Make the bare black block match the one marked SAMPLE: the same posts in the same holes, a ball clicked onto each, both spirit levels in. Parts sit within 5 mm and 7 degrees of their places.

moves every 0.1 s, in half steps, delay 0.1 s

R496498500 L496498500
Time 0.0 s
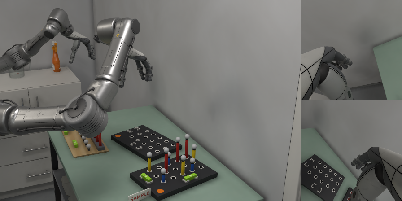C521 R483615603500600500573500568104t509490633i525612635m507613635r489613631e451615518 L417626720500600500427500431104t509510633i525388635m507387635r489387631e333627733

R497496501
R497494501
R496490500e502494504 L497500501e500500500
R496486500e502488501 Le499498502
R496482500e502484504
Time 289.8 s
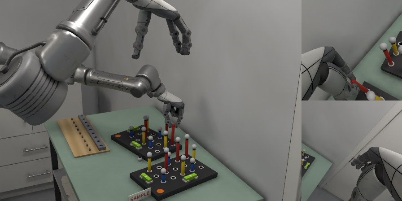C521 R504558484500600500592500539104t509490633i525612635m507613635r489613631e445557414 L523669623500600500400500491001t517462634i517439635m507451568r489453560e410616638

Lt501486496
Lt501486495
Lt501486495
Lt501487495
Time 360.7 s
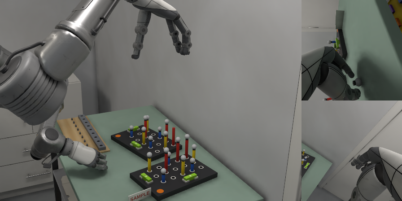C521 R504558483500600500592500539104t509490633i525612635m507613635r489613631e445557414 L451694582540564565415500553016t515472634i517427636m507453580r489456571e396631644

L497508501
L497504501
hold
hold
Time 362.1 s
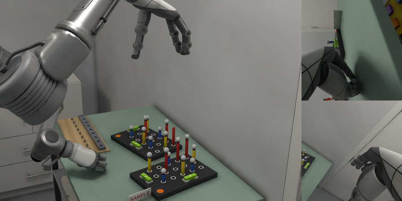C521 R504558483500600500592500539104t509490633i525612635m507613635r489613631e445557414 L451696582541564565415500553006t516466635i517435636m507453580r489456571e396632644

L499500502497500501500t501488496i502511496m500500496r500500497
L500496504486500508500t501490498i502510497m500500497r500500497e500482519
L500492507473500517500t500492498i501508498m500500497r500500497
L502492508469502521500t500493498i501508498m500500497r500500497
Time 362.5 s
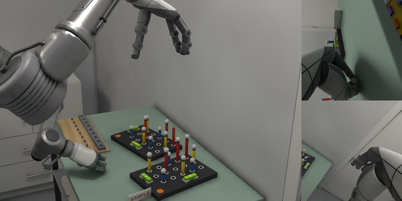C521 R504558483500600500592500539104t509490633i525612635m507613635r489613631e445557414 L451696582540566564415500553004t516465634i517436635m507453576r489456567e396631645

L504492509467502520500t500494498i501507498m500500497r500499497
L503492511467500520500t500492498i501508498m500500497
L504494512466500521500t501491497m500500497r500499498
L505494510466500521500t501489497i502510497m500500497r500499498e483462539
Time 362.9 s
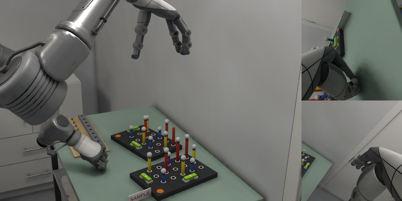C521 R504558484500600500592500539104t509490633i525612635m507613635r489613631e445557414 L452695583529583547415500553005t516465634i517436636m507452572r489456563e392624654

L504494512467500520500t501488496i502511496m500499497e484462535
L504496512467500520500t501490498i502510497r500499498
L504496512466500521500t501488497i501511496
L503496511466500521500t501487497i501512496r500499499
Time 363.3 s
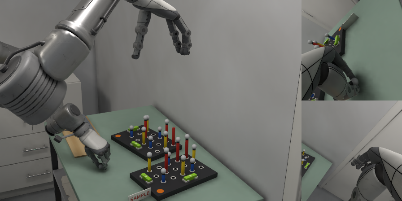C521 R504558483500600500592500539104t509490633i525612635m507613635r489613631e444557413 L452695584515596525415500553005t516465634i517436636m507452569r489455561e388617662

L504498512467500520500t501487496i502512496
L504498512467500520500t501487496
L504498512467500520500t501487496
L503500511467500520500t501488496
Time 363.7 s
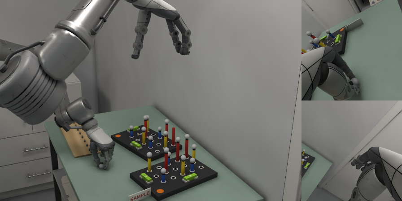C521 R504558483500600500592500539104t509490633i525612635m507613635r489613631e444557413 L453695585500600501415499553005t516465634i517436636m507451568r489454560e385611667

L504500509466500521500
L504500509466500521500
L504502509467500520500
L504504509467500520500
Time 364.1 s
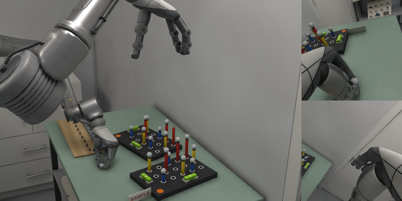C521 R504558483500600500592500539104t509490633i525612635m507613635r489613631e444557413 L453695586483595473415500553005t516465634i517436636m507451568r489453560e389601668

L504504512467500520500e602408429
L506504513469498521500e585442426
L503506511470500522500e557494441
L501506510469502521500e526532465
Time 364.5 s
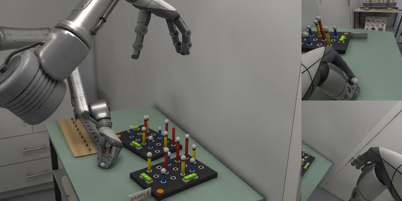C521 R504558483500600500592500539104t509490633i525612635m507613635r489613631e444557413 L454695587472584453415501553005t516464634i517436636m507451568r489453560e406586656

L496506510469502521500e508550479
L492504505480502514500e503540488
Le501520494
Lt501490498i501510497
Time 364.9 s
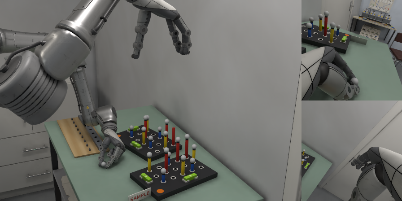C521 R504558484500600500592500539104t509490633i525612635m507613635r489613631e444557413 L455695588460566436415500553005t516464634i517436636m507451568r489453560e409592652

Lt501494499i500507498
L497500501t501495499i500505498m500501501r500501502
Lm500501502
Lt501497499i501503499m500500501r500500501
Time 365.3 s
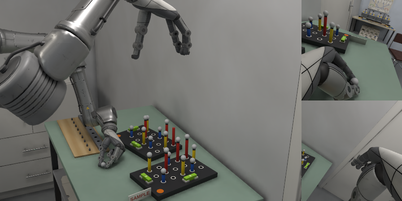C521 R504558483500600500592500539104t509490633i525612635m507613635r489613631e444557413 L455695588460566436415500553005t516465634i517436636m507451568r489454560e409592652

Lt500499500i500501500m500499499r500499499
Lt500501500i500500501r500499498
Li499500500
Lt500502500i500500499
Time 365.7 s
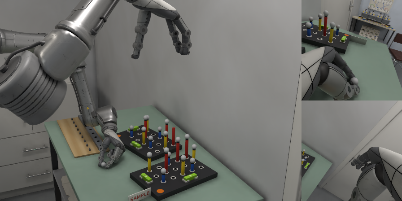C521 R504558483500600500592500539104t509490633i525612635m507613635r489613631e444557413 L455695588460566436415500553006t516465634i517434636m507451569r489454561e409593652

Lt500503500i500500499
Lt499507500i500495499m500500501r500500501
Lt498511500i499490499m500500502r500502505
Lt498512501i500492500m500503505
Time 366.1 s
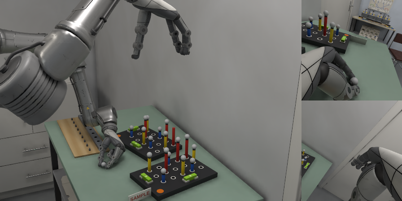C521 R504558483500600500592500539104t509490633i525612635m507613635r489613631e444557413 L455695588460566436415500553008t516466634i517433636m507451568r489453560e409593652

Lt498511501i500497500m499502509r500501506
Lt498509501m499501508r500501506
Lt499508501m500500503r500501506
Lm500500502
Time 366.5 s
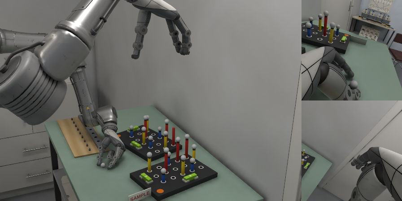C521 R504558483500600500592500539104t509490633i525612635m507613635r489613631e444557413 L455695588460566436415500553018t515473634i516425635m507454575r489455566e409592652

Lm500500502
hold
Lm500499502
hold
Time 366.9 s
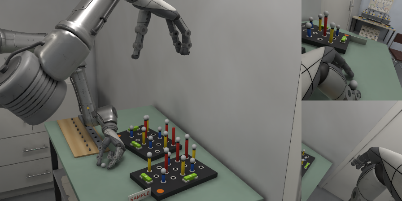C521 R504558483500600500592500539104t509490633i525612635m507613635r489613631e444557413 L455695588460566436415500553019t514475634i516425635m507454579r489456571e409592652

hold
L495486501e492496509
L496472500501500498500t499505501e487488518
L497472501510500492500t501498500e479484527
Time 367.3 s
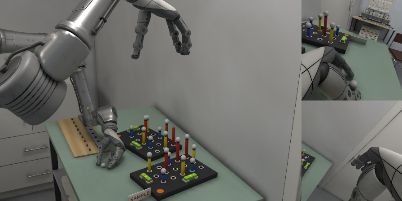C521 R504558483500600500592500539104t509490633i525612635m507613635r489613631e444557413 L455694588460566436415500553023t514478634i517426635m507453580r489456571e408592653

L497482498520500486500t501494500e475486529
L495488497527500483500t501493499e476486528
L496488495528500482500
L495488497528500482500
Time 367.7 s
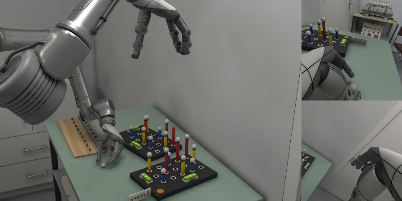C521 R504558484500600500592500539104t509490633i525612635m507613635r489613631e444557413 L455691588465576445415500553020t514475634i517426635m507453580r489456571e403588659

L497490498528500482500t500499500
L495490497528500482500
L496490495528500482500
L495490497530500481500
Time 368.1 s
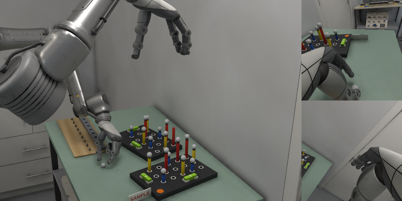C521 R504558483500600500592500539104t509490633i525612635m507613635r489613631e444557413 L455689588476590463415500553017t515472634i517426635m507453580r489456571e397588665

L495490497530500481500
L495492497528500482500
L496492495528500482500
L496492495528500482500e497522498
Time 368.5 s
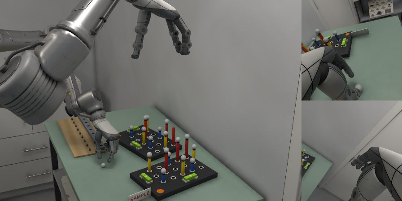C521 R504558483500600500592500539104t509490633i525612635m507613635r489613631e444557413 L455688588489598483415500553017t515472634i517426635m507453580r489456571e392592668

L496494495524500484500
L495496497515500491500
hold
hold
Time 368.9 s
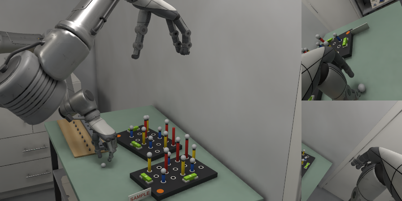C521 R504558483500600500592500539104t509490633i525612635m507613635r489613631e444557413 L455687588500600500415500553017t515472634i517426635m507453580r489456571e392595667

hold
L496502500510500495500
L495504497522500487500
L491506495528500482500
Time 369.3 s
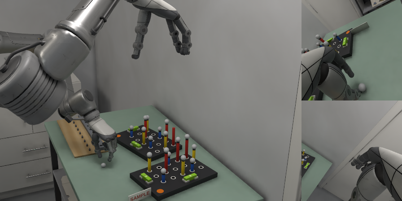C521 R504558484500600500592500539104t509490633i525612635m507613635r489613631e444557413 L455687588501600503415499553017t515472634i517426635m507453580r489456571e392596667

L491506495529498480500
L491506495530498481500
L494506494530498481500
L494508494529498483500e532522463
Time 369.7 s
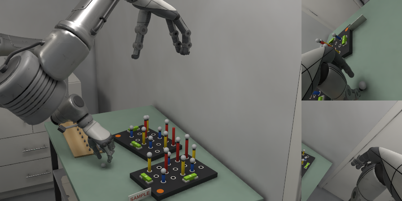C521 R504558483500600500592500539104t509490633i525612635m507613635r489613631e444557413 L455688587513597521415500552017t515472634i517426635m507453580r489456571e395601663

L491508495531498484500e533522462
L491508495532500482500e532526459
L491510495530500481500e529530457
L493508496530498481500
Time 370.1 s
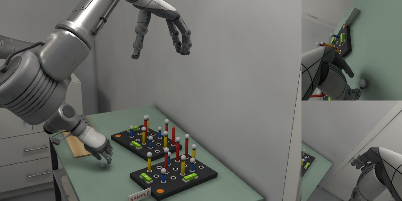C521 R504558483500600500592500539104t509490633i525612635m507613635r489613631e445557414 L454690587526586544414499551017t515472634i517426635m507453580r489456571e401607655

L493508496529498483500
L493510496529498483500
L495510497528498484500
L495514497517500492500
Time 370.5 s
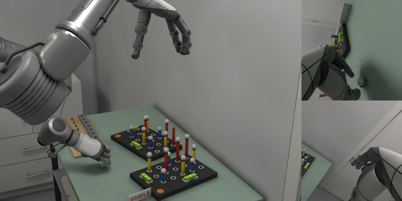C521 R504558483500600500592500539104t509490633i525612635m507613635r489613631e445557414 L454691587535573559414500550017t515472634i517426635m507453580r489456571e406614646

L497518498
L497518501501500498500
L496512502
L497506501e505498496
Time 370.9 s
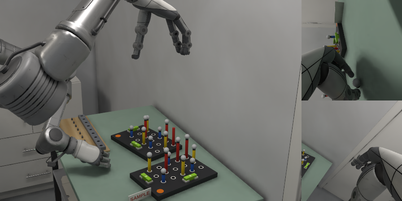C521 R504558483500600500592500539104t509490633i525612635m507613635r489613631e445557414 L453695587538564566413500550017t515472634i517426635m507453580r489456571e406618642

hold
hold
hold
Lt500499500i500501500
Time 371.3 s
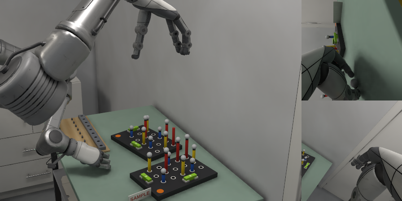C521 R504558483500600500592500539104t509490633i525612635m507613635r489613631e445557414 L453696586538564566413500550017t515472634i517426635m507453580r489456571e407618642

Lt501496500i500504500
hold
Lt501496500i500504500
Lt501497500i500504500
Lt500497500i500504500
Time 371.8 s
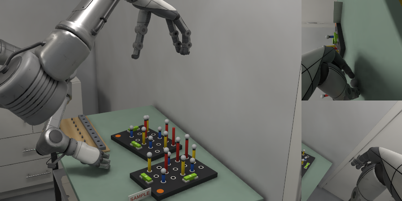C521 R504558483500600500592500539104t509490633i525612635m507613635r489613631e445557414 L453696587538564566413500550011t515468634i517429635m507453580r489456571e407618642

Lt500497500i500505500
Lt500497500i500505500
Lt500497500i500503500
Lt500497499i501504499
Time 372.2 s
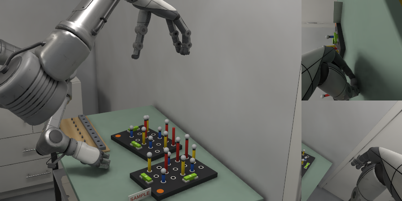C521 R504558483500600500592500539104t509490633i525612635m507613635r489613631e445557414 L453696587538564566413500550007t516466634i517433636m507453580r489456571e407618642

Lt500493498i501508497m500500497r500500498
Lt501489497i502512496r500500497
Lt501489496m500500496r500500497
L498490503495498501500t501488497m500500497r500500497
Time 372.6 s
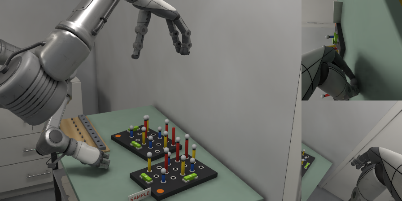C521 R504558483500600500592500539104t509490633i525612635m507613635r489613631e445557414 L453696587538564566413500550005t516465634i517435635m507453578r489456569e407618642

L498482503488498504500t501488497m500500497r500500497
L501480505478496510500t501489497i502511496m500500497r500500497
L505484508469492512500t501489497m500500497r500499497
L508486510464492513500t501489496m500500497r500499497
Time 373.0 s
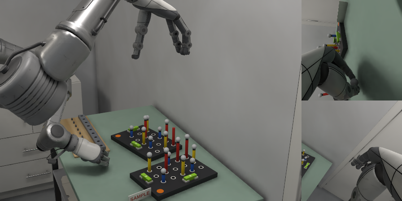C521 R504558483500600500592500539104t509490633i525612635m507613635r489613631e445557414 L454693587535571561412501548005t516464634i517435635m507452574r489456565e405616646

L508488510464492513500t501489497m500500497r500499497e476472544
L507488511464492513500t501489497m500500497r500499497e474472543
L509490512464492513500t501489497m500500497e470478541
L509492512464492513500t501489497m500499497r500499499e466482540
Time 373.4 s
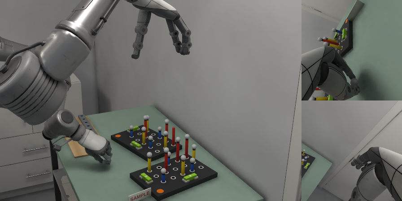C521 R504558484500600500592500539104t509490633i525612635m507613635r489613631e445557414 L455692588523588542409504542005t516464634i517435635m507452571r489455562e400610655

L509492512464492513500t501489497i501510497e466486536
L508494514462492512500t501489497e467484534
L509496515462492512500t501489497e467488531
L509496515464492513500t501489497e467494527
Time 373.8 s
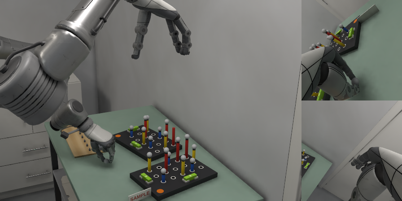C521 R504558483500600500592500539104t509490633i525612635m507613635r489613631e444557413 L457691589513597522407505536004t516464634i517436635m507451568r489454561e393607663

L508498514464492513500e469496523
L508498514464492513500
L508500514464492513500
L508504514464490513500
